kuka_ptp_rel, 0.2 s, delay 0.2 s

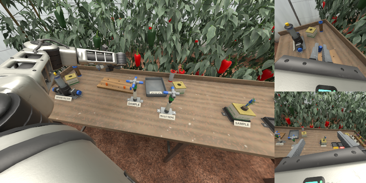R joints 38 74 42 143 -83 95 19, 296 -289 491, 93 24 -29, 33 -88 35, 110. L joints 90 63 -107 90 -145 109 102, 444 556 185, -6 90 -43, 96 -7 -29, 13. Torso joints 462. Base. Head 32 44. Camera 109 44 490, 61 39 -69, 54 -84 0

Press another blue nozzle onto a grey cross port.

R: PTP_REL {A1 0.20, A2 0.25, A3 -0.12, A4 -0.24, A5 0.13, A6 -0.08, A7 -0.03}
L: PTP_REL {A1 9.18, A2 -2.23, A3 -4.49, A4 4.30, A5 4.93, A6 2.95, A7 -7.16}
L: GRIP(0.4)
SET_torso({t1 -1.3})
